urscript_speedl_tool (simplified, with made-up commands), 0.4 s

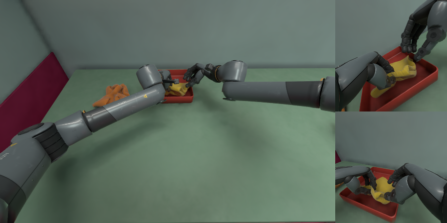R 91 442 572, -64 77 6, -5 -12 99, 26, tips 17 25 124, 25 68 125, 6 68 125, -14 68 121. L 6 484 574, 24 96 17, -7 19 -98, 0, tips 16 -39 122, 24 -55 124, 6 -56 125, -13 -51 121. Base. Head 0 49. Camera 535, 0 75 66, 100 0 0

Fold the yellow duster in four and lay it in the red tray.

right: speedl(in_tool([-0.007, -0.002, -0.025, 0.01, -0.04, 0.00]), a=5)
right: rq_move(184)
right: set_thumb([0.000, 0.000, 0.000])
right: set_index([0.000, 0.000, 0.000])
right: set_middle([0.000, 0.000, 0.000])
right: set_ring([0.000, 0.000, 0.000])
left: speedl(in_tool([0.000, 0.003, 0.003, -0.03, -0.03, 0.00]), a=5)
left: rq_move(255)
left: set_thumb([0.000, 0.000, 0.000])
left: set_index([0.000, 0.000, 0.000])
left: set_middle([0.000, 0.000, 0.000])
left: set_ring([0.000, 0.000, 0.000])
set_base([0.000, 0.000, 0.000])
set_head([0.00, 0.00])
